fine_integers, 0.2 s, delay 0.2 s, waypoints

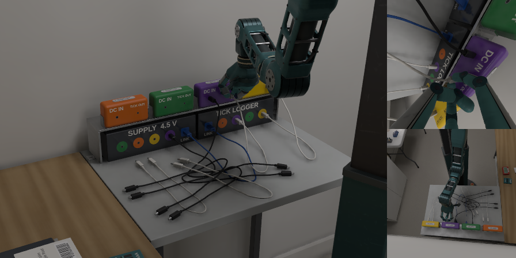R 460 -251 962, 55 -28 -79, 70 -36 62, 20, tips 0 29 106, 9 5 151, -13 7 153. Base. Camera -411 1004 1563, 57 -70 -43, -77 -63 0
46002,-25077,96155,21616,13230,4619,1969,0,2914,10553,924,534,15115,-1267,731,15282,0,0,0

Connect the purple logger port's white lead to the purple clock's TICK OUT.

45806,-24980,96155,21553,13207,4658,543,0,2919,10552,-678,-352,14037,369,-231,14357,44,0,-5
